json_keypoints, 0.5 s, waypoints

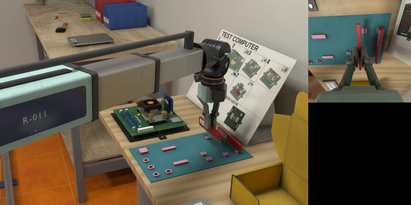R 757 358 77, 0 0 -100, 100 0 0, 6. Base. Camera 205 -542 628, 34 84 -42, 93 -38 -1
{"arm": {"points": [756.5, 358.5, 196.9, 743.6, 358.3, 76.9, 769.5, 358.3, 76.9]}, "base": [0.0, 0.0, 0.000]}

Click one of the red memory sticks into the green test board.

{"arm": {"points": [635.1, 515.0, 249.7, 624.8, 514.8, 129.7, 645.1, 514.8, 129.7]}}
